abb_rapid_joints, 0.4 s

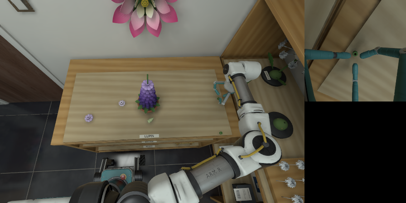R joints 108 75 -112 71 96 -79 -101, 528 -707 782, 0 0 -100, -10 100 0, 26, tips 0 -19 168, 16 10 167, -17 10 168. Torso joints 243. Base. Camera 169 -247 1587, 40 -4 -91, -5 -100 2
MoveAbsJ [108.1,75.4,-111.8,70.6,96.1,-79.3,-101.4], vmax, fine, tool0;
g_MoveTo 26.0;
Set_thumb [0.0,-19.2,167.8];
Set_index [16.5,10.1,167.0];
Set_middle [-17.1,9.7,167.6];
Set_torso [242.7];
Set_base [0.0,0.0,0.0];

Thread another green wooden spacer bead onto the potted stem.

MoveAbsJ [103.9,74.5,-111.9,69.5,97.0,-75.1,-101.7], vmax, fine, tool0;
Set_index [16.2,10.0,166.9];
Set_middle [-17.1,9.5,166.9];
Set_base [0.0,-0.1,0.0];
